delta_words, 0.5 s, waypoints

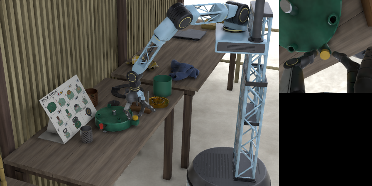R -31 1336 2453, 0 100 0, 86 0 52, 47, tips 0 -38 176, 30 125 157, 0 33 178, -30 124 157. Base. Camera 1420, 0 43 90, 100 0 0

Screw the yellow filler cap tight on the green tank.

R down 1 near 4 ccw 47 close 3t500502500i500499500m500500500r500500500 B500500501
